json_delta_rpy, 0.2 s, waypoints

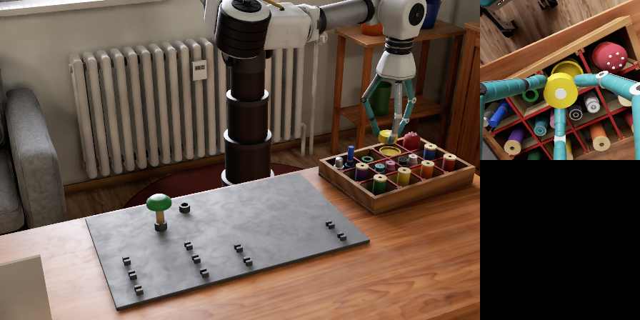R 459 110 925, 0 0 -100, 86 50 -1, 38, tips 0 -24 199, 22 13 199, -23 14 199. Base. Camera 1405 -830 1534, -77 44 -46, 50 87 -1

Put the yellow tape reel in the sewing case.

{"arm": {"position": {"x": 1.2, "y": 11.2, "z": -21.4}, "rotation": {"roll": 0.5, "pitch": -0.5, "yaw": 0.0}, "grip": 0.14, "thumb": {"thumb_x": 0.0, "thumb_y": 9.9, "thumb_z": -2.5}, "index": {"index_x": -13.1, "index_y": -7.9, "index_z": -3.7}, "middle": {"middle_x": 13.5, "middle_y": -7.6, "middle_z": -3.6}}, "base": {"forward": 0.0, "left": -0.2, "turn_left": 0.0}}
